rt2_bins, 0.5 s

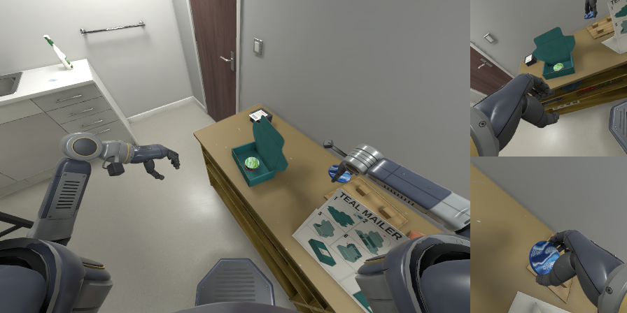R 458 -440 1008, 0 0 -100, 62 -79 1, 76, tips 15 5 125, 21 97 125, 4 95 125, -12 91 122, -28 91 109. L 421 232 1097, -6 -18 -98, -70 71 -9, 45, tips 15 -17 125, 21 -77 125, 4 -77 125, -12 -78 122, -28 -80 109. Base. Head -1 51. Camera 109 -1 1561, 63 -1 -78, -1 -100 0

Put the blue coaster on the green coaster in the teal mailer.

0 119 224 118 128 129 150 92 128 128 128 128 128 128 128 128 128 128 128 128 128 128 128 128 128 128 128 128 128 136 128 128 128 128 128 128 128 128 128 128 128 128 128 128 128 128 128 128 128 128
